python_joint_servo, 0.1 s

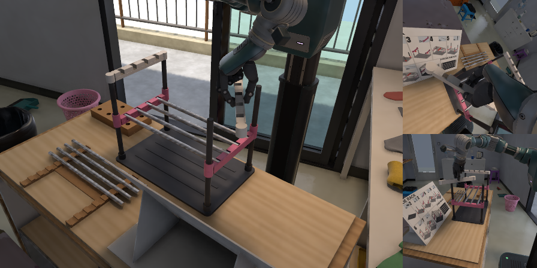R joints 109 -2 -96 71 87 -106 123, 557 110 1145, -9 13 -99, 57 -81 -16, 15, tips 15 32 124, 23 61 126, 7 62 125, -10 43 56, -22 42 51. Torso joints 736. Base. Camera 1159 465 1536, -65 -50 -58, -62 79 2
arm.servo_j([1.910, -0.026, -1.679, 1.243, 1.522, -1.857, 2.154])
arm.gripper.move(0.015)
arm.move_thumb(0.015, 0.032, 0.124)
arm.move_index(0.023, 0.061, 0.126)
arm.move_middle(0.007, 0.062, 0.125)
arm.move_ring(-0.010, 0.043, 0.056)
arm.move_little(-0.022, 0.042, 0.051)
torso.move(0.736)
base.move(0.000, 0.000, 0.000)

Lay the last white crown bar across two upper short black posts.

arm.servo_j([1.993, -0.020, -1.782, 1.258, 1.718, -1.880, 2.415])
arm.gripper.move(0.000)
arm.move_thumb(0.018, 0.053, 0.117)
arm.move_index(0.022, 0.049, 0.121)
arm.move_middle(0.006, 0.050, 0.120)
arm.move_ring(-0.010, 0.043, 0.055)
arm.move_little(-0.021, 0.041, 0.052)
torso.move(0.735)
